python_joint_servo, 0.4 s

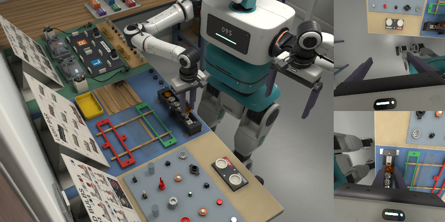R joints 79 16 -82 113 -97 99 22, 336 -14 932, -1 -1 -100, 96 -28 0, 30. L joints 170 82 -126 131 -52 115 -126, 241 339 1142, 0 0 -100, 0 -100 0, 128. Torso joints 381. Base. Camera 1039 650 1908, -46 -52 -72, -73 68 -2
right.servo_j([1.381, 0.285, -1.437, 1.979, -1.701, 1.726, 0.391])
right.gripper.move(0.030)
left.servo_j([2.959, 1.427, -2.193, 2.283, -0.914, 2.012, -2.195])
left.gripper.move(0.128)
torso.move(0.381)
base.move(0.000, 0.000, 0.000)

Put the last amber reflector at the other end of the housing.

right.servo_j([1.336, 0.231, -1.500, 1.928, -1.786, 1.666, 0.321])
right.gripper.move(0.024)
left.servo_j([2.959, 1.430, -2.193, 2.282, -0.915, 2.013, -2.196])
